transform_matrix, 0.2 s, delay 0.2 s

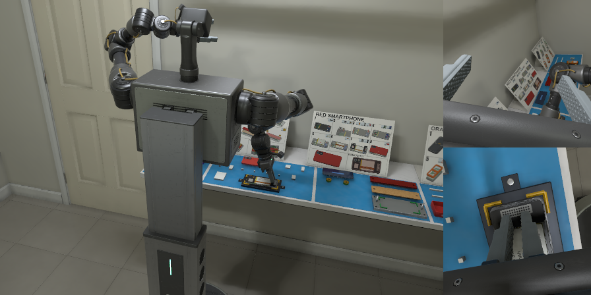R 441 -284 41, 0 -36 -93, -100 -1 0, 12. L 406 28 735, 46 -88 -7, -82 -39 -42, 110. Base. Camera -1124 -441 1033, 85 23 -47, 28 -96 3
right matrix: 0.006 -1.000 0.004 0.441 -0.933 -0.008 -0.360 -0.284 0.360 -0.002 -0.933 0.041; gripper: 0.012
left matrix: -0.347 -0.815 0.463 0.406 -0.253 -0.394 -0.884 0.028 0.903 -0.424 -0.070 0.735; gripper: 0.110
base: 0.000 0.000 0.000

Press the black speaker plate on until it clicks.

right matrix: 0.007 -1.000 0.005 0.441 -0.933 -0.008 -0.360 -0.297 0.360 -0.002 -0.933 0.034
